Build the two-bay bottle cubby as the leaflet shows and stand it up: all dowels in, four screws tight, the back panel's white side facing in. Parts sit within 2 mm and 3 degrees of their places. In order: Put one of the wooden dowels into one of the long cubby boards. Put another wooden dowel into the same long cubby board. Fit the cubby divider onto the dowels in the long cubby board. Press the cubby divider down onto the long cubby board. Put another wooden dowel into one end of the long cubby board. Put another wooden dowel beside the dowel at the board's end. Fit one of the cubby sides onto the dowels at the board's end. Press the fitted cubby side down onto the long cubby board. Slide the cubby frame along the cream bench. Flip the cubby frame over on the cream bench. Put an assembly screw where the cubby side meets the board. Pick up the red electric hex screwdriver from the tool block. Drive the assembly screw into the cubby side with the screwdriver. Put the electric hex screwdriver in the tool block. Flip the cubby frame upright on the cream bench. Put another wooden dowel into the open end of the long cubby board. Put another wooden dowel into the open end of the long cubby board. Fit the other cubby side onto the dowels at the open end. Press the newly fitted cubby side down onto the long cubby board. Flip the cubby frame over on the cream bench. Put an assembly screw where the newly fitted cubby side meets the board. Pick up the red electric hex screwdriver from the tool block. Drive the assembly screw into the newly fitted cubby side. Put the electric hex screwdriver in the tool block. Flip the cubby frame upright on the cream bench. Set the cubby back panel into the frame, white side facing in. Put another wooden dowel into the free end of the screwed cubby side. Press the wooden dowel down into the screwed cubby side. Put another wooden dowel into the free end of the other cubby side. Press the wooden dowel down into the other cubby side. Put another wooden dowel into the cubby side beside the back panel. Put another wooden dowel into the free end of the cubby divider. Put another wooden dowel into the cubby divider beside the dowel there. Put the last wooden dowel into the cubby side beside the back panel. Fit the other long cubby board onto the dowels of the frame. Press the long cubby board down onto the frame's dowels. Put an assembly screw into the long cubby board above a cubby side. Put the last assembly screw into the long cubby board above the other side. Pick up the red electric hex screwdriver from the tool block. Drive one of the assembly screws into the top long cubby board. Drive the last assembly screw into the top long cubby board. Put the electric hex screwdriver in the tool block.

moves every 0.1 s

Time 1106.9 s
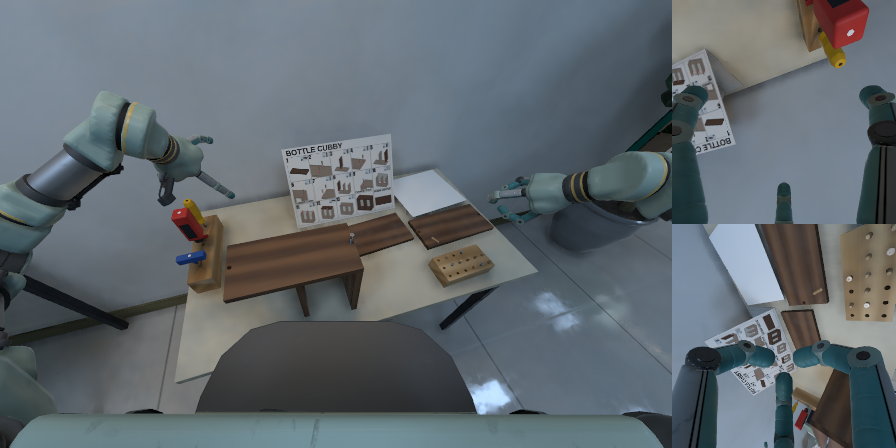C549 R607600360466576556446532423022t500481633i516509632m484509633e643562258 L417585373491580560408515465142t500589643i577456643m424456643e374565293 E500549

hold
hold
L497491493498503506500t500494503i496503503m505503503e500485503
L493486491495506512500t500487503i490506504m511506503e498473503
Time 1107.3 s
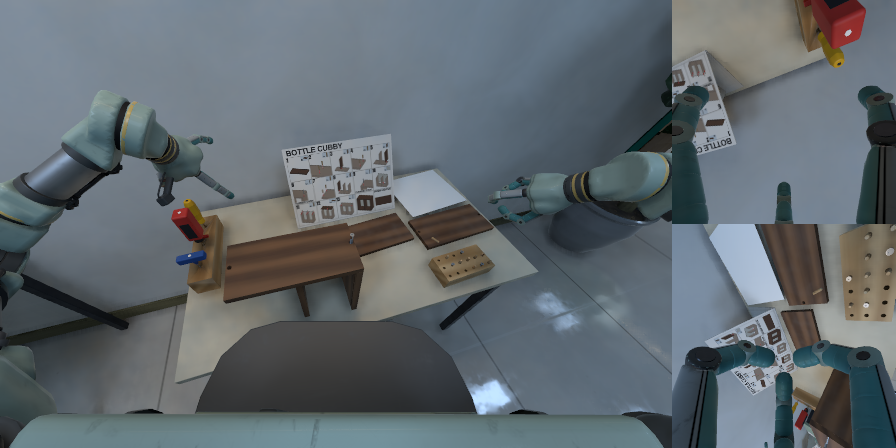C549 R607600360466576556446533423022t500481633i516509632m484509633e642562259 L416584372489580559407513466142t500586645i575457644m426457644e374564293 E500549

R499499500 L490484490492508518500t500488503i490506503m511506503e500463506
Re499501503 L490486491491509520500i491505502m508505501e502461507
Re499502503 L492492492490510521500i489506500m511506500e504461508
L494496494489510521500t500499500i489506500m511506500e507461509
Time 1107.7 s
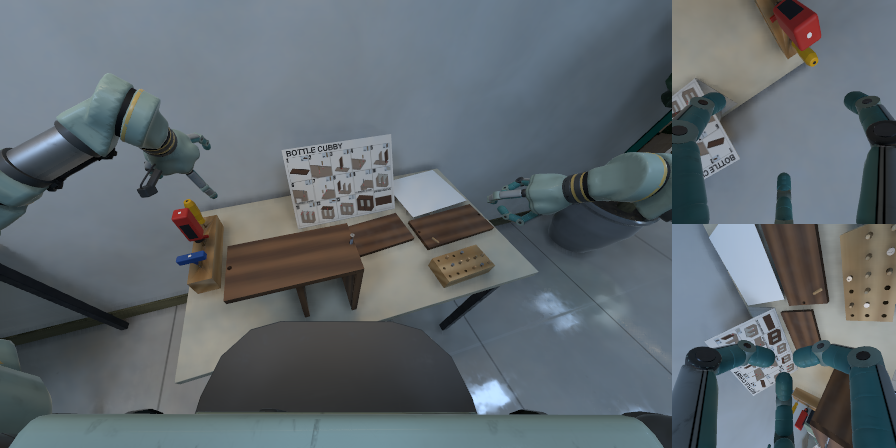C549 R607601360466576556446532423022t500481633i516509632m484509633e642562258 L413581369478582553404489476128t500575647i561465647m440465647e374553295 E500549

L495500496488510520500t500495500i490506500m510506500e509462510
L495503498488510520500t500491500i490506500m511506500e511465511
L496506499487510519500t500490500i490506500m509506500e514469513
L496509500487510519500t500491500i496502500m504503500e517472515
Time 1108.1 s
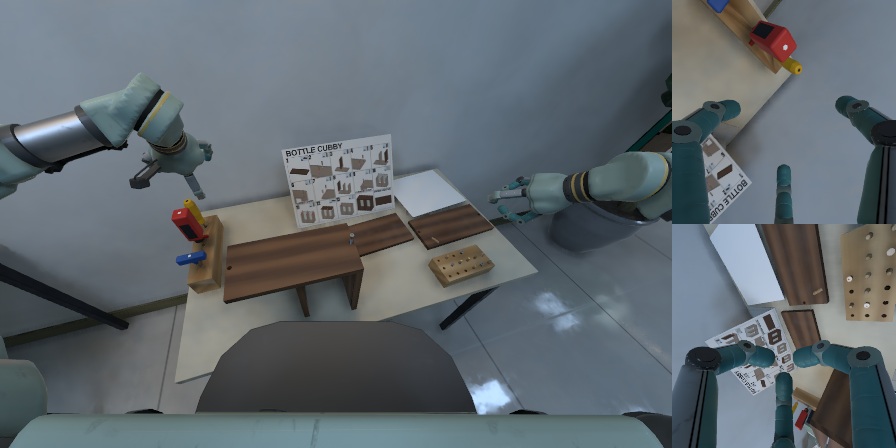C549 R607600360466576556446533423022t500481633i516509632m484509633e642562258 L412582369465582546407466489103t500565647i549472647m452472646e376541298 E500549

L497512501485510519500t500491500i496502500m503502500e520473517
L498512502485511519500t500491500e524470518
L499514502484511519500i499500500m501500500e527472520
L498515502483511519500t500499500i494504500m506503500
